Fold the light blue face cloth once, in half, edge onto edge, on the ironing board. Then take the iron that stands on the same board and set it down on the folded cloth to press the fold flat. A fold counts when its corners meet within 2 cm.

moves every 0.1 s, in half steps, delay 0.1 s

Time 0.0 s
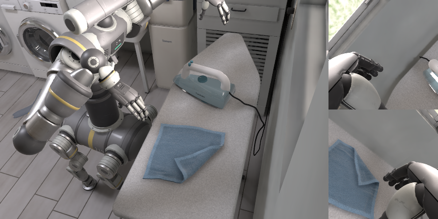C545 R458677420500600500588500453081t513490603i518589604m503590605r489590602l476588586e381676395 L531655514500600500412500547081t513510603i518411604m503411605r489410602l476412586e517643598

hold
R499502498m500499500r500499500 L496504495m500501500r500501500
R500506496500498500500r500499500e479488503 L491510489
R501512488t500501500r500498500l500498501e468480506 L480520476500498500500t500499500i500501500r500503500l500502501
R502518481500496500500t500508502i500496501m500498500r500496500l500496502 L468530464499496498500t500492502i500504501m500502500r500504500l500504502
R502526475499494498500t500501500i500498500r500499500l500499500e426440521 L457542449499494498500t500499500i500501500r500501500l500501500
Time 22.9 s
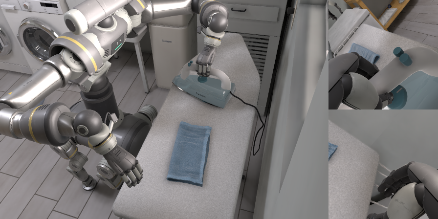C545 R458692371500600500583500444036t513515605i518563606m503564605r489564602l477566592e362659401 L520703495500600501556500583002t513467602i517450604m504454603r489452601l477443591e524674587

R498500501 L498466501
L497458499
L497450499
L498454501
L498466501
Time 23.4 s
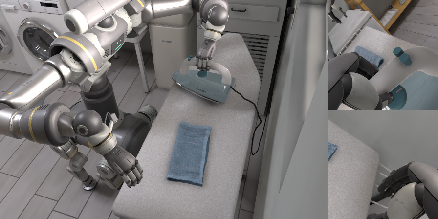C545 R458693371500600500583500444036t513515605i518563606m503564605r489564602l477566592e362659401 L520694495500600501556500583002t513467602i517450604m504454603r490452601l477443591e525672586

L498482501
L500488500
hold
hold
L498490501497500499500
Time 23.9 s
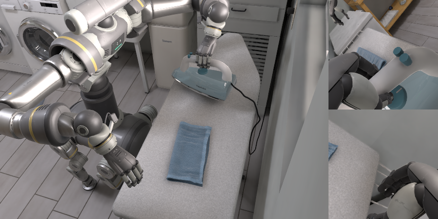C545 R458693371500600500583500444036t513515605i518563606m503564605r489564602l477566592e362659401 L520692495499600501556500583002t513467602i517450604m504454603r490452601l477443591e525670586

Lt502472484r500502500l501502500
L498492501
hold
Lr501504499
hold
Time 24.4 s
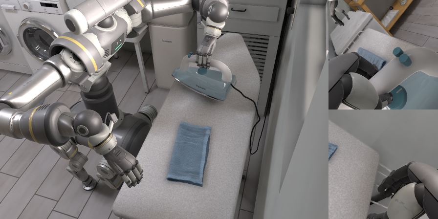C545 R458693371500600500583500444036t513515605i518563606m503564605r489564602l477566592e362659401 L520692495500600500556500583002t512467602i517450604m504454603r489452602l477443592e525671586

hold
hold
hold
hold
hold
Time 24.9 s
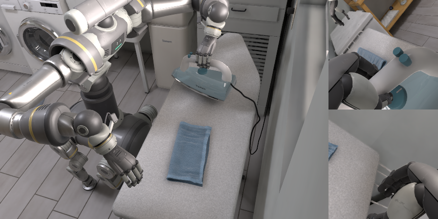C545 R458693371500600500583500444036t513515605i518563606m503564605r489564602l477566592e362659401 L520692495500600500556500583002t513467602i517450604m504454603r490452602l477443592e525671586

hold
L498490496500496500500
L496490491500492500500r500505498l502503499
L493490481499486498500
L489492472499480498500
L488490464497472499500
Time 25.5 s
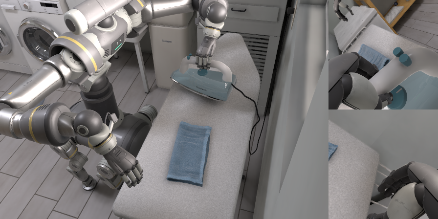C545 R458693371500600500583500444036t513515605i518563606m503564605r489564602l477566592e362659401 L519692492500600500549500587002t513467602i517450604m504454603r489452602l478443591e525670585

L486490456498466501500e506486480
L486490451500464500500e507482472
L485490449499462498500e507482468
L486490451497462499500e506482466
L486490451497462499500e507482462
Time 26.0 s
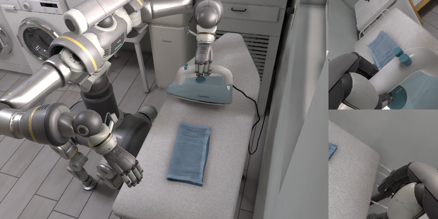C545 R458693371500600500583500444036t513515605i518563606m503564605r489564602l477566592e362659401 L516692478500600500516500599002t512467602i517450604m504454603r489453602l478443591e527667577

L485490449499462498500e506480455
L484488450500460500500e506480451
L485488449498460501500e504480447
L486490451497460499500t503473485m499501499l501502500e503482444
L486490451499462498500e500480438
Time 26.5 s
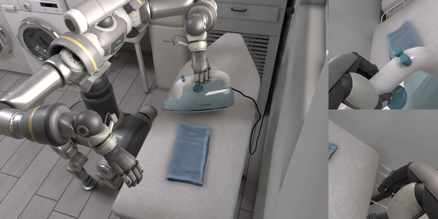C545 R458693371500600500583500444036t513515605i518563606m503564605r489564602l477566592e362659401 L512692466499600500485500599002t512467602i517450604m504454603r489453602l478443591e528663566

L484488450499462498500e497480435
L485488449499460498500e493480433
L486488451500460500500e491480432
L486490451500462500500e487480429
L485492449499462498500e483480429
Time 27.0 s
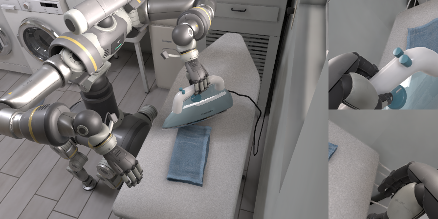C545 R458693371500600500583500444036t513515605i518563606m503564605r489564602l477566592e362659401 L509691453499600500451500587002t512467602i517450604m503453603r489452602l477443592e527659549

L484490450499460498500e477480427
L484488452499460498500e475482426
L484490452500462500500e471484427
L486490451500462500500e466484427
L484488450499460498500i500519492l500503500e462484427
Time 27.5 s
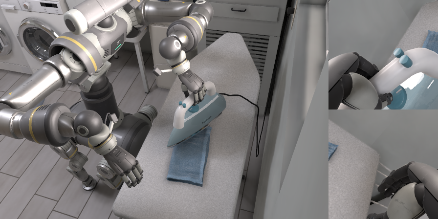C545 R458693371500600500583500444036t513515605i518563606m503564605r489564602l477566592e362659401 L505691439499600500424499565002t512467602i517450604m503453603r489452602l477442592e521656530

L482488451499460498500e458486427
L484492450500462500500e450476430
L486492451500464500500e446468435
L485496454499468498500e447480438
L484506457501472497500e451498441
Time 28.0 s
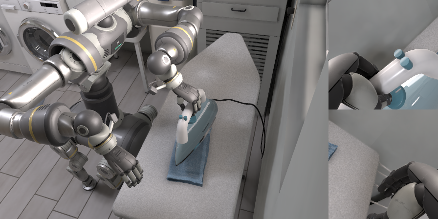C545 R458692371500600500583500444036t513515605i518563606m503564605r489564602l477566592e362659401 L502691426500600499407500536002t511467602i516450604m503453603r489451602l477441592e510651511

L490518463502480499500e458510451
L490520469500486500500e466512465
L493520479e476514476
L494522487e486522484
L497518495t506473486i500518493m500501500e496522491
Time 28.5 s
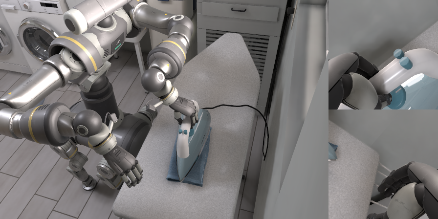C545 R458692371500600500583500444036t513515605i518563606m503564605r489564602l477566592e362659401 L499697417500600499403500524002t511467602i516451604m503453603r489452602l477441592e500654500

L500512500e500512496
L498502501e498502496
L496498502t505473485i496514494l499505499e497500497
L496500502e497500497
Le499500498
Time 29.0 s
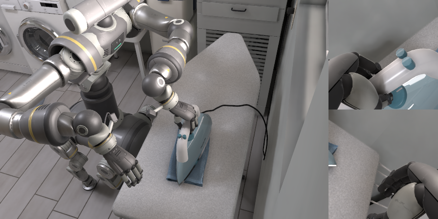C545 R458693371500600500583500444036t513515605i518563606m503564605r489564602l477566592e362659401 L499701416500600499403500524001t512466602i519451604m503454603r489452602l477441592e499658499

Li497516494r501506498l500505499
Lt505475487m501503498
hold
Lt505477488i502519491
hold
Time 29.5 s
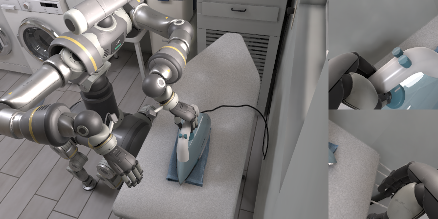C545 R458693371500600500583500444036t513515605i518563606m503564605r489564602l477566592e362659401 L499701417500600499403500524000t512465601i514451604m504456602r489453602l476442591e500658499

hold
Li502517493
hold
Li501516494l501504500
Lt503478489i500513495
Lt501486495i498508498m500498501r500503499l500503500
L497500499t500492498i497504499m500496501r500502499l500502500
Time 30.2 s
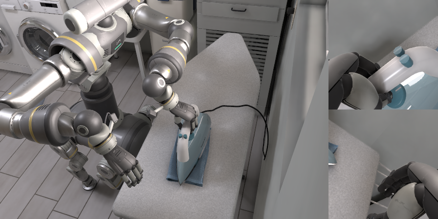C545 R458693371500600500583500444036t513515605i518563606m503564605r489564602l477566592e362659401 L499702417500600500403500523000t513465601i521452604m504456601r490454601l477443591e500658500

Lt500497499i500502499m500499500r500501500l500501500
L498500501502498499500t501499499i502501499m500502499r501500500l501500500
Lt501499499m500502499
Lt501500499i501500500m500500499r500499500l500499500
L496498500500500500500i501500500m500498500
